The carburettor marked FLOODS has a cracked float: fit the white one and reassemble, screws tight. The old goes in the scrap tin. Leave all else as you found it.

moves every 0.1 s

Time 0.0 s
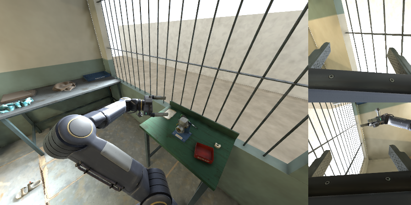C534 R601589263443508582418487445110e578545179 L519588372600507506496474596110e445558296 E566534

R500500499 L500499499
R500497499 L500497499
R499491499e500491500 L500491499e500491500
R499482499e500482500 L499482499e500482500
R499475499e500477500 L499475499e500477500
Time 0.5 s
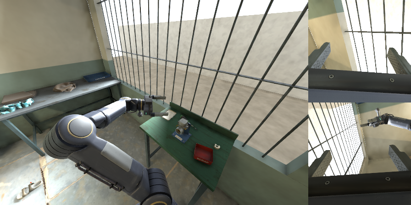C534 R601589263443508582418487445110e577546179 L519587372600507506496474596110e445559296 E566534

R500472499e498477499 L499472499e501477498
R500474499e499478499 L500474499e501477499
R500476499e500478500 L500476499e501478500
R500478499e500478500 L500478499e500478500
R499478499e500478500 L500478499e500478500
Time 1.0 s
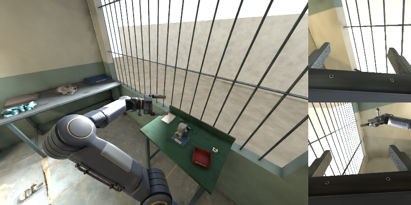C534 R601587263443508582418487445110e577546178 L519586372600507506496474596110e446559295 E566534

R499483499e502479501 L500482499e499480502
R500491499e504485502 L500490499e498486503
hold
hold
hold
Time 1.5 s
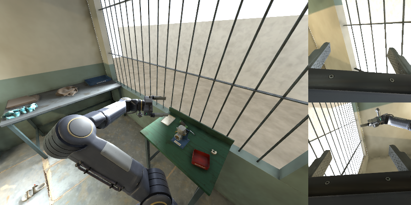C534 R601590263443508582418487445110e578545179 L519588372600507506496474596110e445558296 E566534

hold
hold
B501504504
B504515513
R499499501 B508529526
B511542537
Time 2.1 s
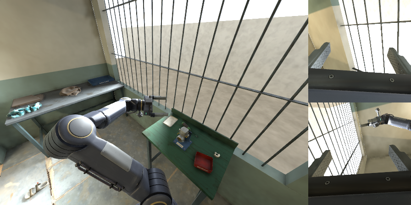C534 R601590264443508582418487445110e577545180 L519587372600507506496473596110e445558297 E566534

B513552547
B514559552
B515563557
B515562556
B515559553
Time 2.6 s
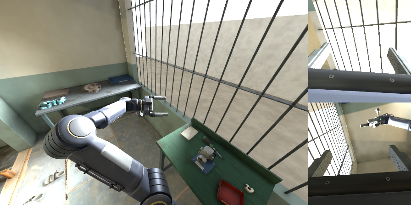C534 R601589263443508582418487445110e578545178 L519588372600507506496474596110e445558295 E566534

B513553547
B511543539
B507529527
B504515514
hold
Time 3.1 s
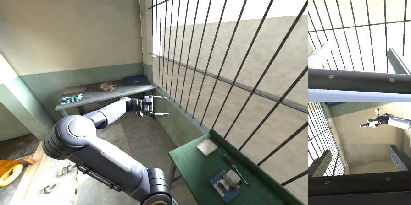C534 R601589263443508582418487445110e578545177 L519588371600507506496474596110e445558294 E566534

hold
hold
hold
L499500501
hold
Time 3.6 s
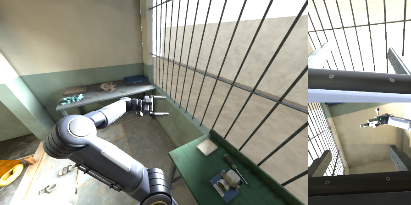C534 R601589263443508582418487445110e578545179 L519588372600507506496474596110e445558296 E566534

hold
hold
E491503
E468510
E434521
E400531
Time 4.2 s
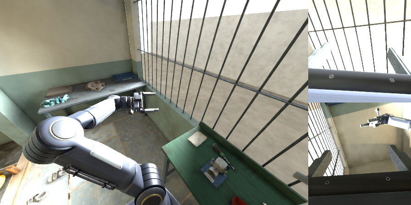C537 R595588278432508573427487433110e584544191 L498587373598507521482474595110e436557287 E557537

E373540
E358545
E358545
E372540
E402531
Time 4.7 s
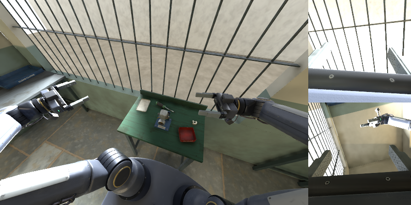C549 R542584329401508513486487402110e590540255 L407582340562507578426474562110e414553234 E518549

E439519
hold
hold
hold
hold
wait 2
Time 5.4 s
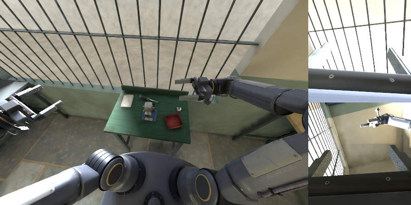C552 R527583335400508497502487401110e585539269 L391582325550507587417474550110e414552222 E509552

R499504499507498498460 L514502515492506511460
R499507500513496496460 L528504531483512521460
R499510501516495495460 L537506541479516527460
R499511501516495495500 L537507540479516527500
R498510500517494495500 L536508539480517527460
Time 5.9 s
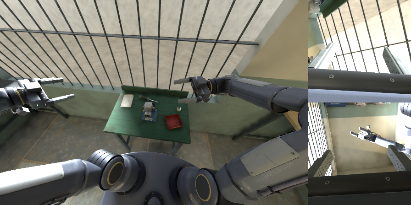C552 R526587335401515493508507401099e585539270 L404584339556546569440466572084e420541240 E509552

R499508500516494496460 L536510538481516527471
R499508501516494496471 L538512540481516527500
R500508501517495496500 L539513541482515528500
R500508501517494496500 L540515541484514527500
R500507501517494496500 L540516539487513526500
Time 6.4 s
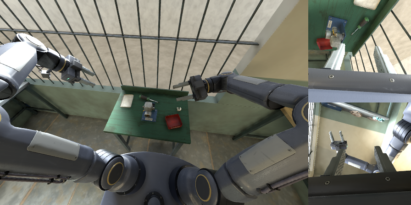C552 R525592336404525489519534408055e585540273 L423591360537587532478474594055e427535267 E509552

R500507501517494497500 L542518538489513524500
R501506502517494497500 L543519538491512523500
R502506502517494497500 L543521535492511521500e542507552
R502505502517494497500 L545522534494511520500
R502505503517494497500 L546524532495510518500
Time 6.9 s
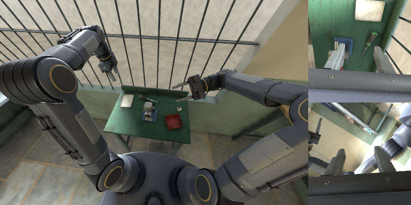C552 R526595337407533487531559425055e585541274 L445601380504599512507488599055e445537294 E509552

R501504504517494498500 L547526530497509517500
R501504504518494498500 L548528528498509515500
R503503504517494498500 L548529525499508514500
R503502504517494497500 L548532523500508512500
R503502505517494497500 L549534520500507511500
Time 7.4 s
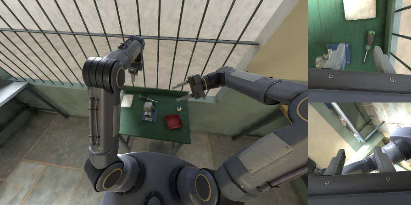C552 R527597340409541489541577450055e585541275 L469616394479597508524497597055e468549313 E509552

R502502505518494498500 L547535517501506509500
R503502505517494498500 L547539514501506508500
R503501506517494498500 L540545512501505506500
R503500507517494498500 L531551510501504505500
R503499507518494498500 L519559507501503504500
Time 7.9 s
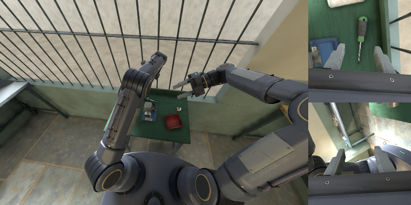C552 R528598343412547493547586481055e585541275 L491639402466593512534501594055e487566323 E509552

R504500507517494497500 L507561505
R504499507517494497500 L498563503
R503499507516494498500 L493561502
R502499504511496499500 L494539501
R500500501 L497515500
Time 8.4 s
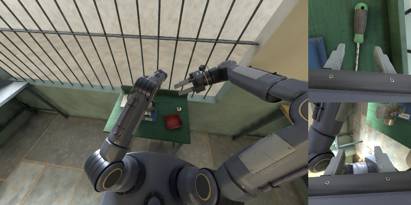C552 R531598347414551497551586509055e586541274 L492668404464593512535501594055e491580329 E509552

hold
hold
hold
hold
R498499498 L499498498
hold
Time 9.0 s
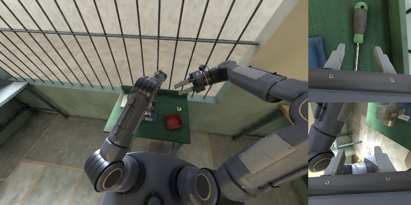C552 R531598347414551498551586510055e586541274 L492668404465593513535500594055e491580329 E509552

R498498498
L499499499
hold
hold
L494516500
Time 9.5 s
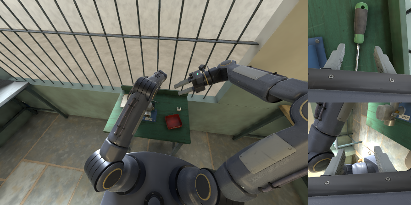C552 R530598347414551498551586510055e585541274 L492668404465593513535500594055e491579329 E509552

L489534502501501500500
L486542502
L488536503500501500500
L490527502500501500500
L492520502
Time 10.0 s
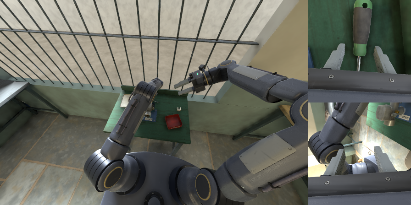C552 R530598347414551498551586510055e585541274 L486686406465593513536500593055e490589333 E509552

L495510501
hold
hold
L500499499500500500460
L500499499500500500460
L500499499500500500460
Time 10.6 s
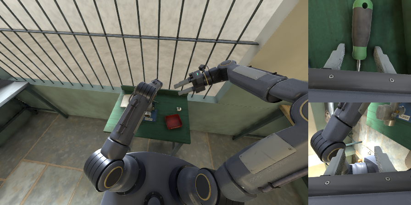C552 R530598347414551498551586510055e585541274 L485688406465593513536500593050e490590334 E509552

hold
L499499499500500500460
L499499499500500500472
hold
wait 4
L500480499
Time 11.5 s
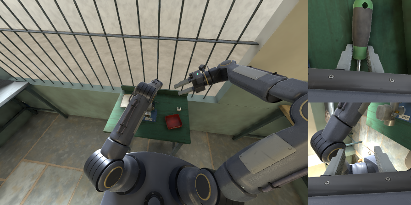C552 R530598347414551498551586510055e585541274 L485688406465593513536500593026e490590334 E509552

L500461498501502499500
L502447494502509498500
L503447488503516498500
L505442482506526498500
L506442476507533498500
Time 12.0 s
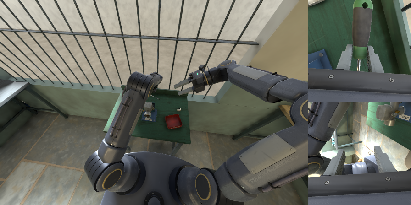C552 R530598347414551498551586510055e585541274 L487664402471592525555495583026e486567323 E509552

L509443471508540499500
L510449469507543500500
L511455466505546499500
L510463465503546499500
L510468464503547499500
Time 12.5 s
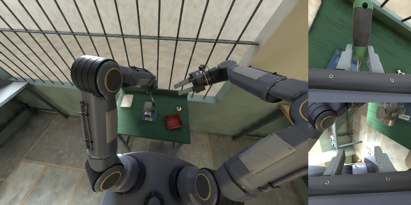C552 R530598347414551498551586510055e586541274 L492639386503589546597487519026e463541302 E509552

L510473464503546499500
L511475462503547498500
L511477462504547497500
L510479463507546496500
L510481464509544494500
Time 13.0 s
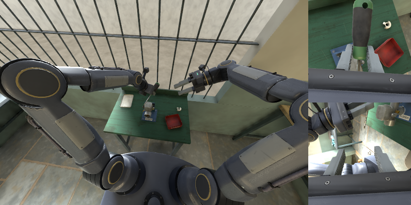C552 R530598347414551498551586510055e586541275 L498627368541584536580486441026e434539292 E509552

L510481463512542493500
L510481464514541491500
L510480464517540489500
L510480464519539487500
L507484474514527490500
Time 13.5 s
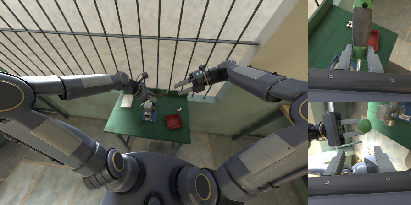C552 R530598347414551498551586510055e586541275 L503617350571569516519503402026e420541284 E509552

L504491488507513494500
L502497497
hold
hold
L499499499
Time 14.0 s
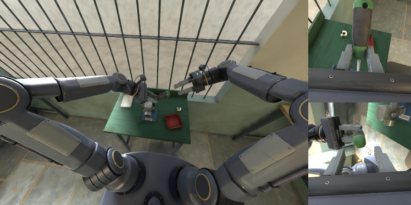C552 R530598347414551498551586510055e586541275 L504615347576564511508508401026e418542284 E509552

R495503499
R478512499
R462522498500499499500
R455526498
R457525498
